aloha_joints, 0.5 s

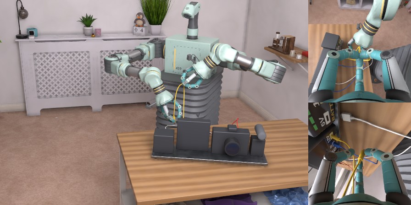R joints 86 19 -90 100 111 -69 -93, 465 87 106, -2 51 -86, -98 -19 -9, 30, tips 0 -23 147, 20 12 147, -20 12 147. L joints 91 57 -67 121 -96 76 -70, 454 125 289, 24 -67 -71, -49 -71 50, 0, tips 0 8 133, 6 -4 133, -7 -4 133. Torso joints 250. Base. Camera 2039 725 854, -84 -40 -36, -44 90 2
[1.582, 0.994, -1.173, 2.120, -1.677, 1.328, -1.217, 0.00, 0.000, 0.008, 0.133, 0.006, -0.004, 0.133, -0.007, -0.004, 0.133, 1.499, 0.324, -1.578, 1.748, 1.937, -1.209, -1.628, 0.21, 0.000, -0.023, 0.147, 0.020, 0.012, 0.147, -0.020, 0.012, 0.147, 0.250, 0.000, 0.000, 0.000]

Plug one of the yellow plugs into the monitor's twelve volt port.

[1.582, 0.994, -1.173, 2.120, -1.677, 1.328, -1.217, 0.01, 0.000, -0.004, 0.124, -0.010, 0.006, 0.119, 0.009, 0.005, 0.119, 1.518, 0.316, -1.590, 1.745, 1.945, -1.229, -1.613, 0.08, 0.000, -0.013, 0.147, 0.010, 0.006, 0.147, -0.012, 0.007, 0.147, 0.250, 0.000, 0.000, 0.000]
